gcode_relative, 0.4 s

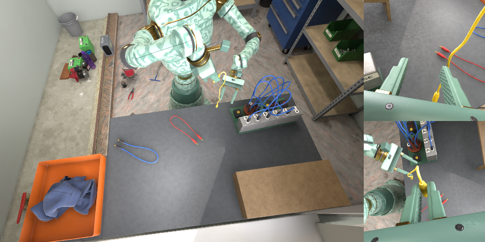R 535 -219 500, 20 44 -88, 91 -42 -1, 11. L 516 -86 195, 42 -73 -54, -87 -50 0, 50. Base. Camera 841 -555 1028, -40 22 -89, 60 80 -7

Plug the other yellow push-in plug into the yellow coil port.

T1 G91 G1 X3.4 Y15.5 Z0.6 A0.0 B0.0 C0.0 S0.4
